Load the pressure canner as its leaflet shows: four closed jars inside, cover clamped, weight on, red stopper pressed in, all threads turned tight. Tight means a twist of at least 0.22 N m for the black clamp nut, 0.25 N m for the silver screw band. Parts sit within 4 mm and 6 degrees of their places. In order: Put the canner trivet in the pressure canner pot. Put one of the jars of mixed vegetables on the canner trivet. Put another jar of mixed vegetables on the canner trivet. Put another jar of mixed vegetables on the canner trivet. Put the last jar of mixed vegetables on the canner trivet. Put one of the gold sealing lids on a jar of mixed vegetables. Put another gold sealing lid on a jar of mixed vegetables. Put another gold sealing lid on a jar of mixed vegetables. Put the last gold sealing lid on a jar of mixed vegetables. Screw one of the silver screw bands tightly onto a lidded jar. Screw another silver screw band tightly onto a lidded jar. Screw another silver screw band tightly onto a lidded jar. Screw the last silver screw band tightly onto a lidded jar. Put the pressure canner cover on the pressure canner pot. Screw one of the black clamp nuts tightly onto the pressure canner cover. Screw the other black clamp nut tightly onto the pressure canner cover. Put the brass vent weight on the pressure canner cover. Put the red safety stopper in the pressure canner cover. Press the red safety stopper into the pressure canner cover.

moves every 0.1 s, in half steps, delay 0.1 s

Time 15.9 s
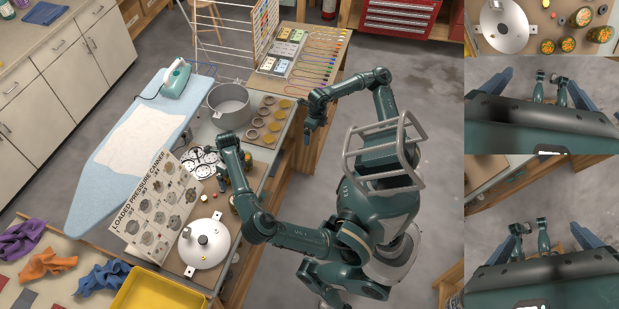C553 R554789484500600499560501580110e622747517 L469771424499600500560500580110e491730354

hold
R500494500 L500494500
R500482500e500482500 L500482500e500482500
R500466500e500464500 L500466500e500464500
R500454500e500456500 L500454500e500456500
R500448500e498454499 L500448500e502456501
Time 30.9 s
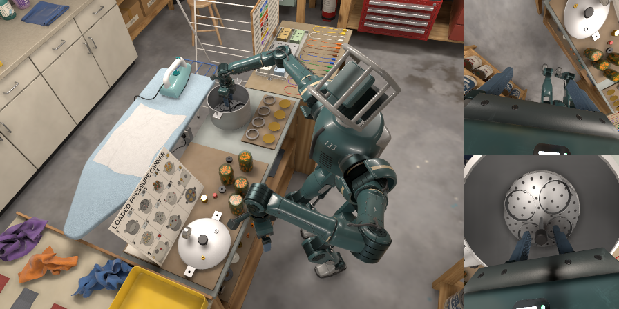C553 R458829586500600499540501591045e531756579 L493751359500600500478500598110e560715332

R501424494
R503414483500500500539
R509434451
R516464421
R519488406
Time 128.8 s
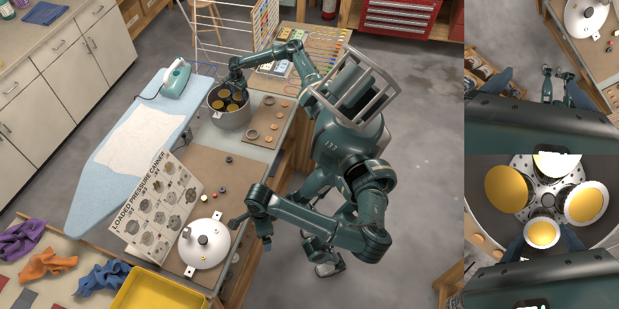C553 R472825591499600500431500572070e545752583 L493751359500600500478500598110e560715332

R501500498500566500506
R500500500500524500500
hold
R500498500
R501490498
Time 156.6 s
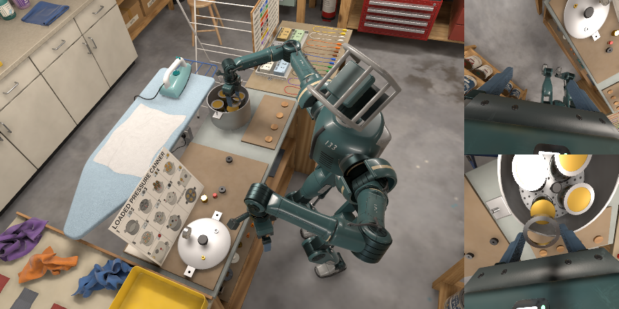C553 R467809568500600499540501592070e541751582 L493751359500600500478500598110e561715332

R487534518502446501500
R496534507502480501500
R500522500
hold
R500500500500500500500
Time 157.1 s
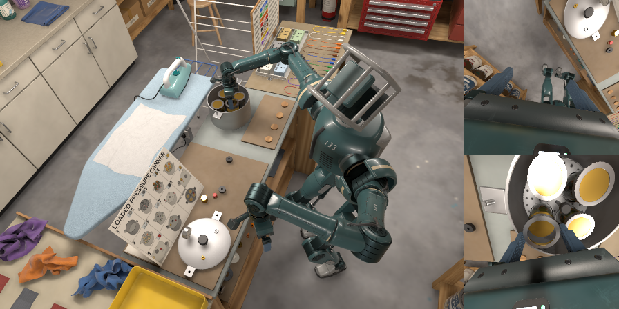C553 R464816571500600500508501600070e539754581 L493751359500600500478500598110e561715332

hold
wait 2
R498516499
R497532501
R497538501
R499534502
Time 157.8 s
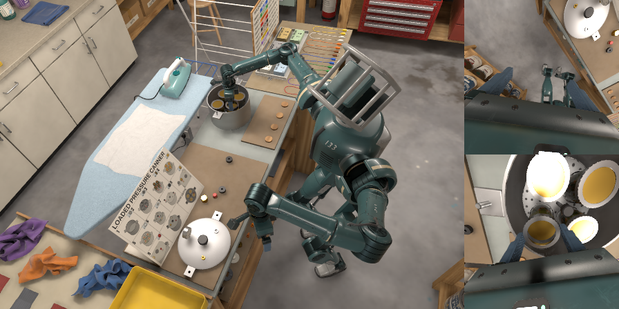C553 R464821571500600500508500600070e538754581 L493751359500600500478500598110e561715332

R500526500
R500520500500506500500
R501514498500546500500
R501514498500590500500
R503514499498610499500
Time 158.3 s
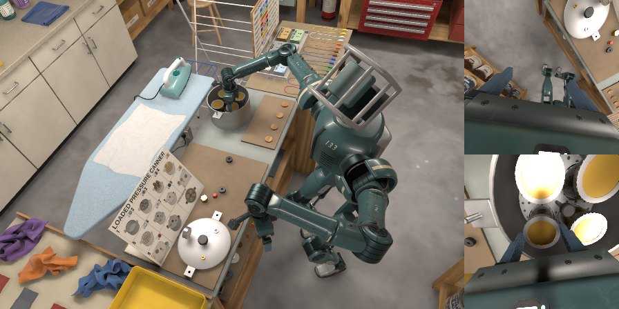C553 R464825571499600500531500595070e537755581 L493751359500600500478500598110e561714332

R501514498498614499500
R501514498498614499500
R501514498498614499500
R501514498498614499500
R499514497500614500500
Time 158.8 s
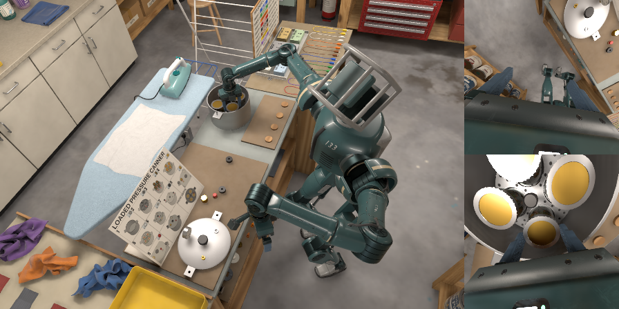C553 R464825571500600500598500520070e537755581 L493751359500600500478500598110e561715332

R499514497499614502500
R499514497499614502500
R500512500500614500500
R500512500500614500500
R500512500500614500500
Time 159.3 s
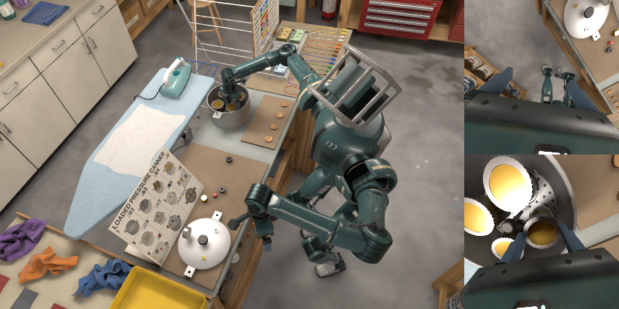C553 R464825571500600499565500424070e537755581 L493751359500600500478500598110e561715332

R500512500500614500500
R500512500500614500500
R500512500500614500500
R499512502500614500500
R499512502500614500500
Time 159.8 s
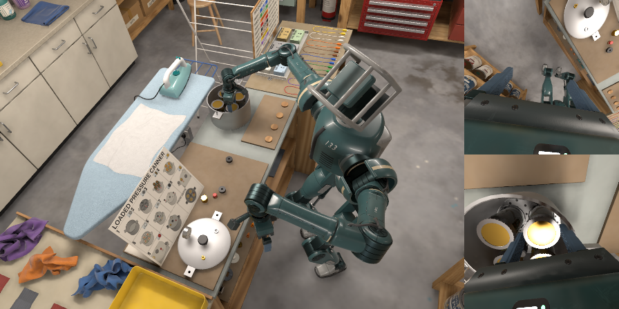C553 R464825571500600500466499406070e537755581 L493751359500600500478500598110e561715332

R499512502500614500500
R500512500500614500500
R502512501499614502500
R502512501499614502500
R502506501500614500500
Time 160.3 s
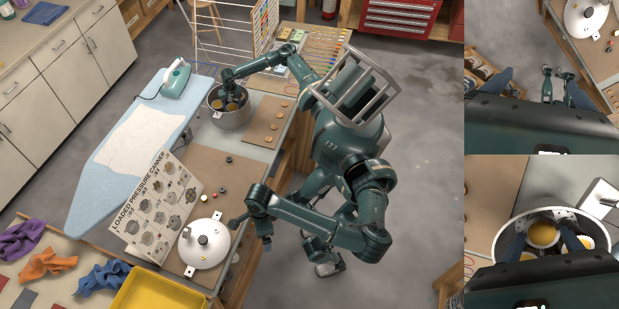C553 R464826571499600500401499484070e537756581 L493751359500600500478500598110e561715332

R502502501498608499510
R500500500500568500506
hold
R500498500500504500500
R500498500
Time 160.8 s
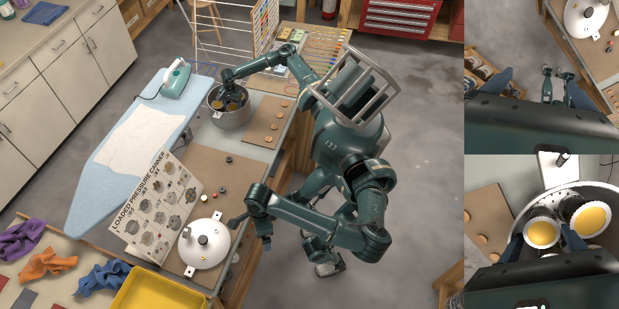C553 R464826571500600500410500544076e537756581 L493751359500600500478500598110e561715332

R502490501
R503482499500496500500
R503484499500476500500
R500492500500452500477
R500498500500426500500
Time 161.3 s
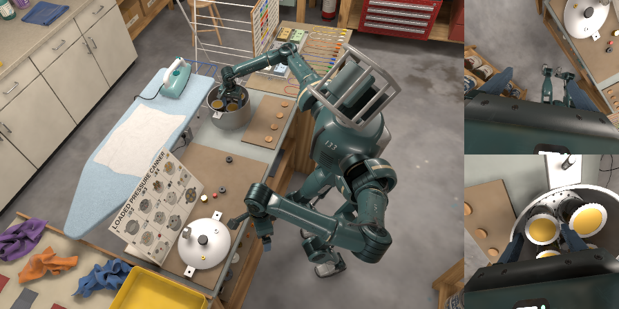C553 R464823571500600500406500533076e538755581 L493751359500600500478500598110e561715332

R500502500500404500500
R500502500500396500500
R500500500500394500500
R500500500501394498500
R500500500501394498500
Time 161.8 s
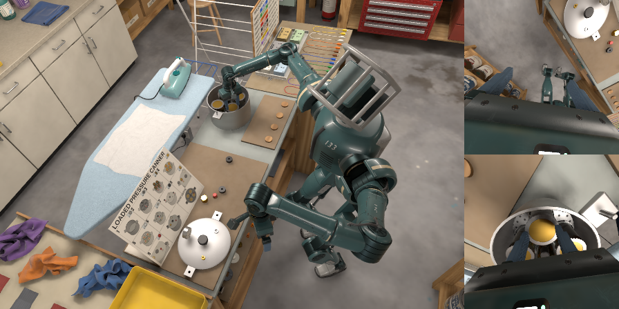C553 R464823571499600499416499446053e538754581 L493751359500600500478500598110e561715332

R500500500500392500500
R500500500500392500500
R500500500500394500500
R498500499500394500500
R500500500500394500500
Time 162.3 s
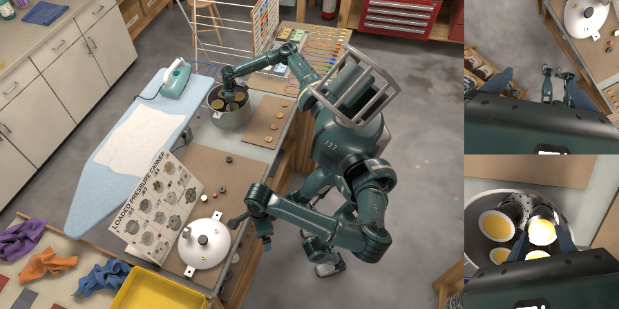C553 R464823571499600499500499400053e538754581 L493751359500600500478500598110e561715332

R500502500500394500500
R500500500501394498500
R500500500501394498500
R500500500498392499500
R500500500498392499500
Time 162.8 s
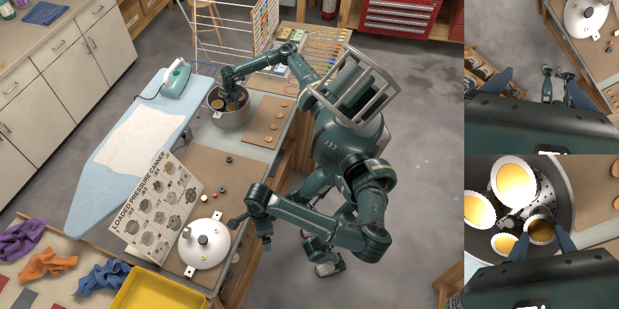C553 R464823571500600499584500446053e538755581 L493751359500600500478500598110e561715332

R500500500500394500500
R500502500500402500500
R500502500500438500500
R500504500500478500500
R500504500
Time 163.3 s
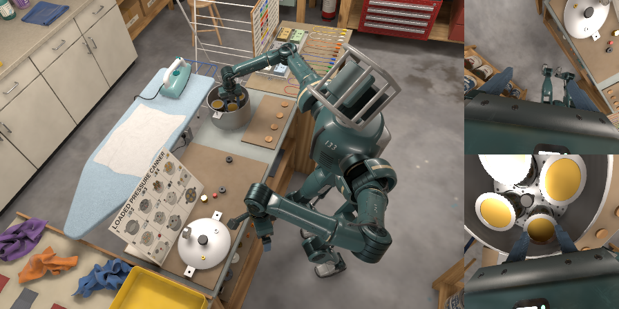C553 R464823571500600499598500521053e538755581 L493751359500600500478500598110e561715332

hold
hold
R500500500500500500500
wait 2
R500504500500504500500
R500510500500508500500
R501514503500518500500
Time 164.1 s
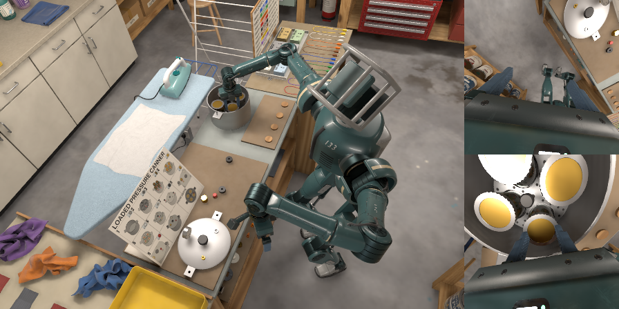C553 R464824571500600499598500519053e538755581 L493751359500600500478500598110e561715332

R501514503500528500500
R501520503500534500500
R501526503500538500500
R501532503500550500500
R501538503500572500500
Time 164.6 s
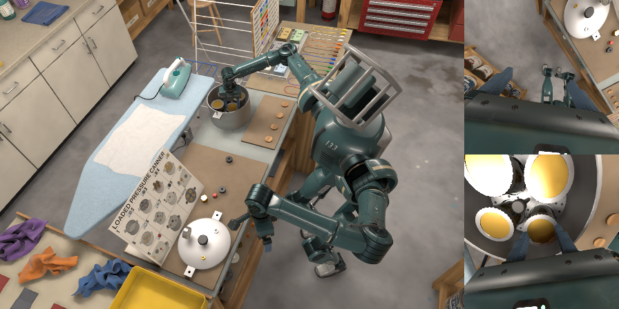C553 R464824571499600499599501490053e538755581 L493751358500600500478500598110e561714332

R501542503500588500500
R502544504501592498500
R502546504501594498500
R502546504501594498500
R502548504501594498500
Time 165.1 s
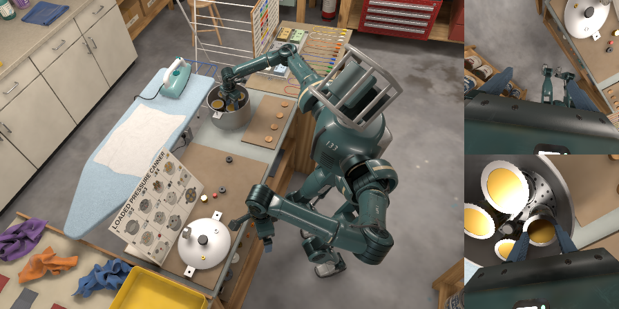C553 R464825571499600499561499421053e537756581 L494751358500600500478500598110e561715332

R504548505501594498500
R504548505501592498500
R505550503499592497500
R505550503500594496500
R505548503500594496500
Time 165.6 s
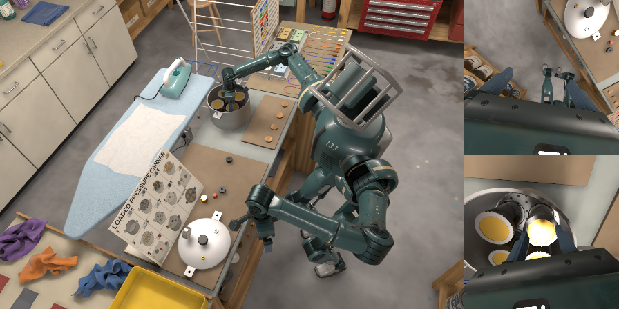C553 R463825571498600499478499402053e538755581 L494751358500600500478500598110e561715332

R505548503498594496500
R505550503498592496500
R506548501498592496500
R506548501499594497500
R504550500498594499500
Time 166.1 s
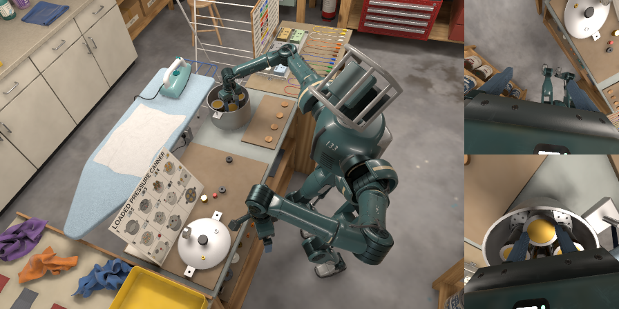C553 R463825572499600500411499454053e537756581 L494751358500600500478500598110e561715332

R504550500497590498500
R504550500497574498500
R504550498498554499500
R504550498498536499500
R502550497498524499500
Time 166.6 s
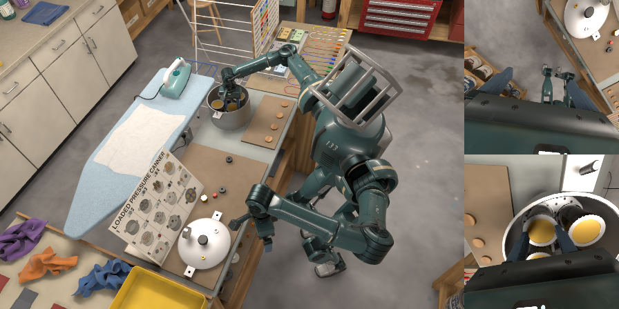C553 R464825572499600500402499519053e537756581 L494751358499600500478500598110e561715332

R501550498498514499500
hold
hold
R501532498
R501516498
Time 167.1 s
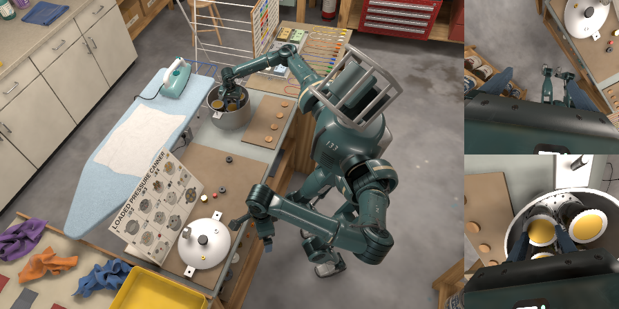C553 R464825572500600499404500526053e537756581 L494751358500600500478500598110e561715332

R501496498
R501474498500500500500
R498452499502496501500
R499440494502488501513
R490436475500480500500
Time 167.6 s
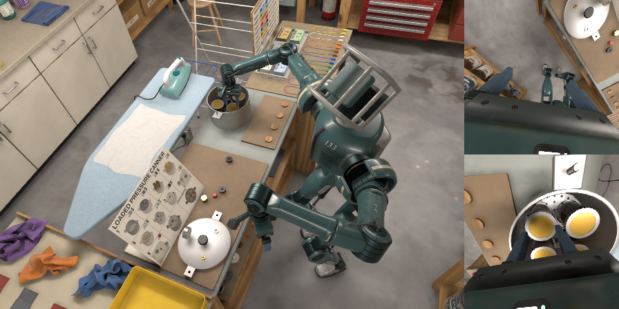C553 R464818571500600500403500524053e538754581 L493751359500600500478500598110e561715332

R480438450500476500500
R471458425500474500500
R464482410500476500500
R460494405500476500500
R460494405500476500500
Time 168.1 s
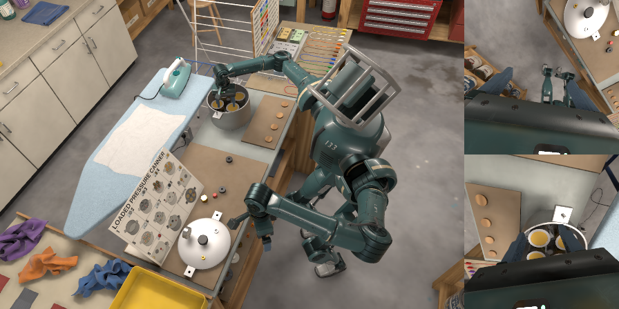C553 R457806554500600500400500501066e530761578 L493751359500600500478500598110e561714332

R463494404500478500500
R464494402500478500500
R461494403499478502500e438510452
R461494403499478502500e440490453
R463494404500476500500e442484450
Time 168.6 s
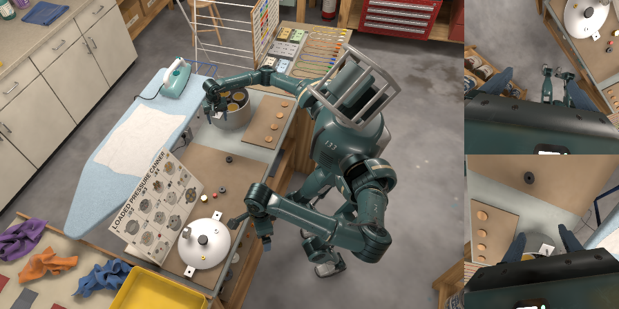C553 R447804527500600500402500480066e511771565 L493751359500600500478500598110e561715332

R463494404500476500500e440484441
R463494404500478500500e443486436
R463494404499478502500e446490431
R461494403499476502500e452482430
R461494403500476500500e453478421
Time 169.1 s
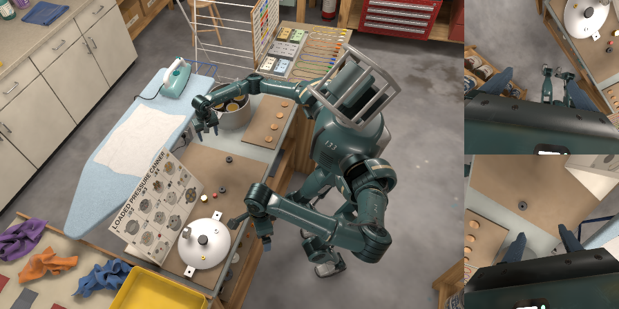C553 R437802500500600500409500459066e496767548 L493751359500600500478500598110e561715332

R461492403500478500500
R462494406499478502500
R465502412499478502500
R469512424499482502500
R482524453500488500500
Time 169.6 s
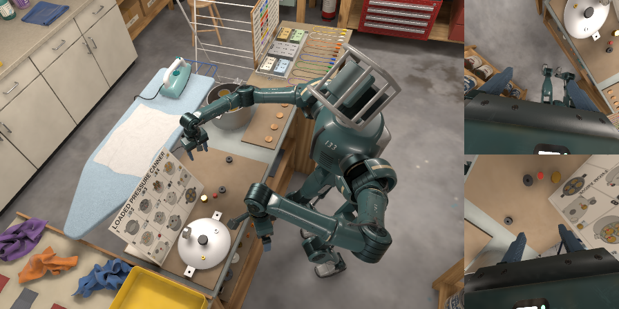C553 R427802475500600500420500440066e485762525 L493751359500600500478500598110e561714332

R494530480
R499522494
hold
hold
R499500502
B500500501
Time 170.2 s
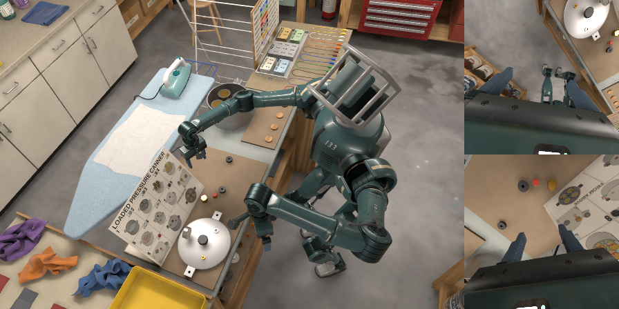C553 R426806470500600500422500437066e484763518 L493751359500600500478500598110e561714332

B501500508
B502500521
B504500537
B505500550
B507500560
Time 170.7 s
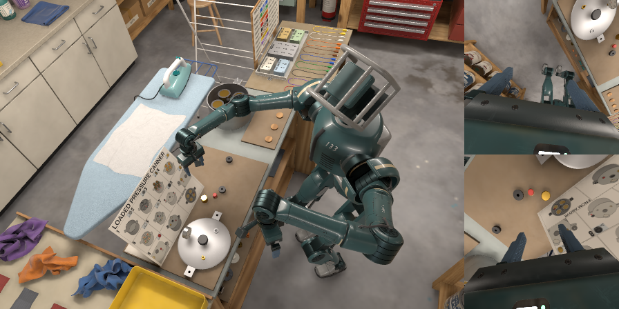C553 R424806458500600499427500431066e479763512 L500751352500600500470500595110e567715331

B507500567
B508500571
B508500571
B507500566
B506500559
